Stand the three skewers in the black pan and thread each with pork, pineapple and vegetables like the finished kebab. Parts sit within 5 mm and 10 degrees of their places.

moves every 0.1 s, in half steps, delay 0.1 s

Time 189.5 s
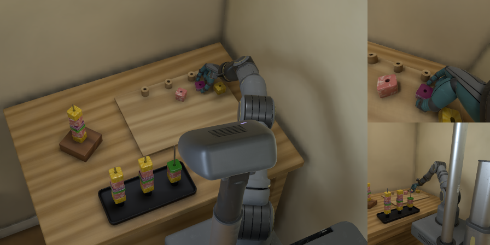C552 R519835553452587487474500596026t513512604i513566606m506536562e550762464

hold
hold
Rt500505500i500495500
hold
Rt500505500i500495500
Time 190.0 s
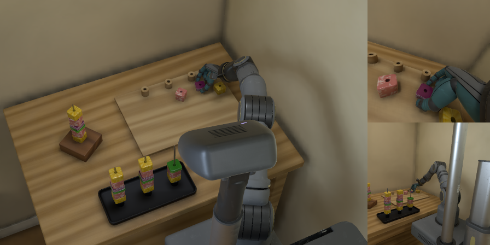C552 R519835553452587487474500596023t513515604i513564606m506536562e550762464

Rt500504500i500494500
Rt500499500i500499500
Rt500503499i500495499
Rt501508499i501492498m500500498
Rm500500497
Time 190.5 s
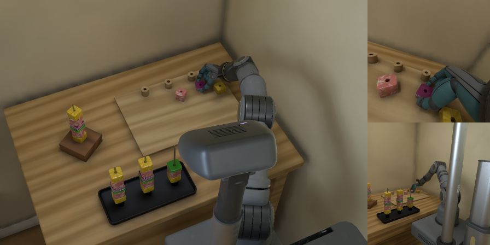C552 R519835553452587487474500596019t513516604i513560605m506536562e550762464

R500486500t501509499i501492499
R500464500m500500497
R499428496500498500500m500500497
R498392489500494500500i501492498
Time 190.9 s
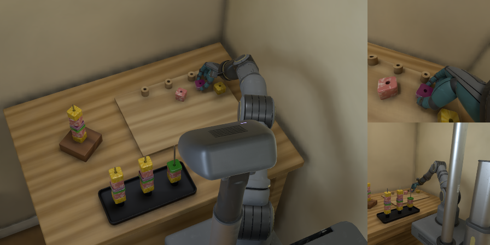C552 R519832553452587487474500596018t513518605i513560606m506536558e550761464

R491374465500478500500m500500497
R484376432500456500500
R477394399498436501500
R470416376498422501500t500508498m500501498
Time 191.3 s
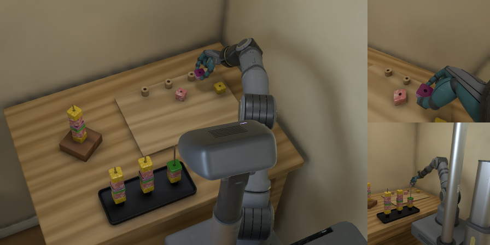C552 R518813547454587480460500592018t513517605i513560605m506536555e549754458

R467432363498416501500
R463440355500412500500
R463442352498412501500
R463444352498412501500
